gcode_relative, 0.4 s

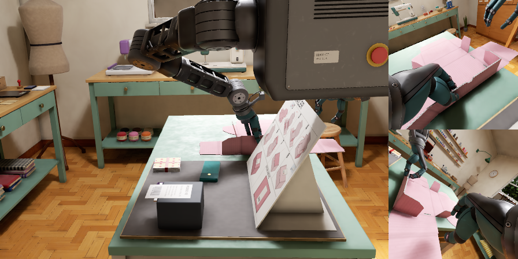R 570 -220 931, 30 23 -93, 56 75 36, 48, tips 15 16 124, 21 79 126, 4 79 125, -13 79 122. L 481 61 874, -24 -25 -94, -95 26 17, 0, tips 16 -39 124, 22 -53 125, 5 -52 125, -12 -48 119. Base. Camera -870 338 1362, 95 -3 -31, -4 -100 -3

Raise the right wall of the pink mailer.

T1 G91 G1 X-38.4 Y-47.3 Z-36.0 A5.7 B-9.0 C-1.0 S47.8
